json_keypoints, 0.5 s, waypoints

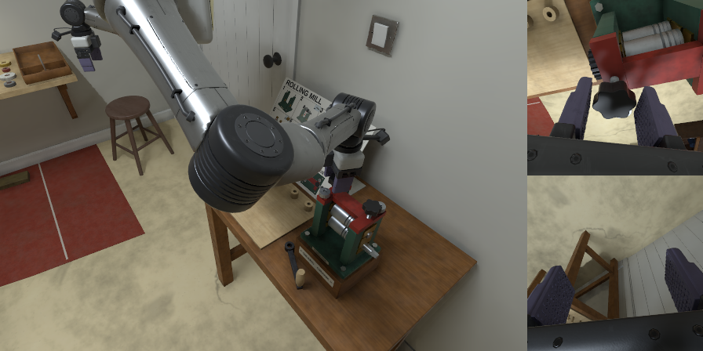R 392 -400 288, 0 0 -100, 0 -100 0, 94. L -348 315 270, 0 -1 -100, -8 100 -1, 46. Base. Camera -116 827 767, -9 -73 -67, -99 11 0
{"right": {"points": [391.8, -399.6, 408.2, 391.8, -342.6, 288.2, 391.7, -456.6, 288.1]}, "left": {"points": [-348.1, 316.3, 390.1, -350.2, 348.2, 269.9, -345.0, 282.7, 270.3]}, "base": [0.0, 0.0, 0.000]}

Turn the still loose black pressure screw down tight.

{"right": {"points": [391.7, -399.7, 408.5, 391.7, -342.7, 288.5, 391.7, -456.7, 288.5]}, "left": {"points": [-347.7, 315.1, 390.7, -377.7, 328.2, 270.6, -318.0, 300.9, 270.7]}, "base": [0.1, 0.0, 0.000]}
